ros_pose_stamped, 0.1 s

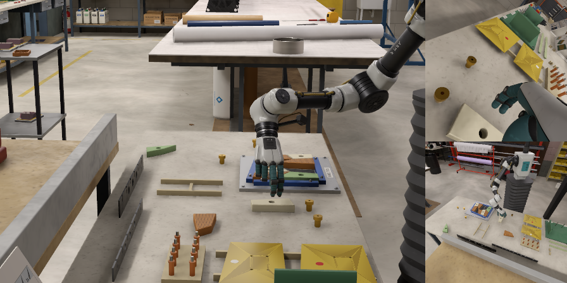R 403 -344 845, -1 0 -100, 43 90 0, 62, tips 15 8 124, 24 85 125, 6 85 125, -10 40 66, -21 39 59. Base. Camera 1420 1152 1473, -46 -84 -27, -88 48 1
pose: {position: {x: 0.4034, y: -0.3438, z: 0.8451}, orientation: {x: -0.221, y: -0.975, z: 0.000, w: 0.003}}
gripper: {position: 0.0621}
thumb: {thumb_x: 0.0149, thumb_y: 0.0081, thumb_z: 0.1243}
index: {index_x: 0.0240, index_y: 0.0852, index_z: 0.1250}
middle: {middle_x: 0.0060, middle_y: 0.0852, middle_z: 0.1251}
ring: {ring_x: -0.0100, ring_y: 0.0403, ring_z: 0.0658}
little: {little_x: -0.0213, little_y: 0.0390, little_z: 0.0593}
base: {forward: 0.0000, left: 0.0000, turn_left: 0.000}

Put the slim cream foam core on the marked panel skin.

pose: {position: {x: 0.4037, y: -0.3448, z: 0.8436}, orientation: {x: -0.221, y: -0.975, z: 0.000, w: 0.003}}
gripper: {position: 0.0624}
thumb: {thumb_x: 0.0150, thumb_y: 0.0078, thumb_z: 0.1242}
index: {index_x: 0.0240, index_y: 0.0854, index_z: 0.1250}
middle: {middle_x: 0.0059, middle_y: 0.0853, middle_z: 0.1251}
ring: {ring_x: -0.0101, ring_y: 0.0403, ring_z: 0.0656}
little: {little_x: -0.0209, little_y: 0.0391, little_z: 0.0589}
base: {forward: 0.0000, left: -0.0001, turn_left: 0.000}
